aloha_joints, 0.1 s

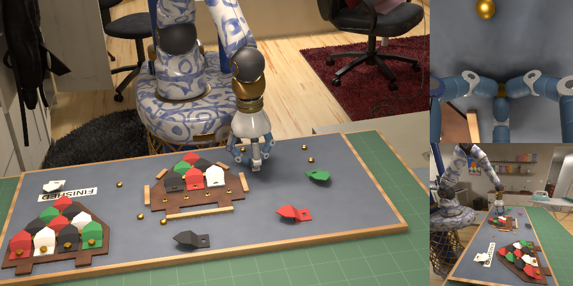R joints -10 27 10 119 -8 35 -34, 436 132 17, 0 1 -100, 50 87 0, 9, tips 0 -12 131, 11 6 131, -10 6 131. Torso joints 529. Base. Camera 1541 -43 707, -87 7 -49, 12 99 -8
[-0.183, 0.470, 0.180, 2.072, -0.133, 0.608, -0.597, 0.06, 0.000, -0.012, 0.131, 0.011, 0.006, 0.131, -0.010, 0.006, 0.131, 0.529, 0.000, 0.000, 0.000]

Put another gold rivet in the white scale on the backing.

[-0.161, 0.430, 0.190, 2.052, -0.117, 0.673, -0.619, 0.00, 0.000, 0.001, 0.122, -0.007, -0.004, 0.115, 0.009, -0.005, 0.114, 0.529, 0.000, 0.000, 0.000]
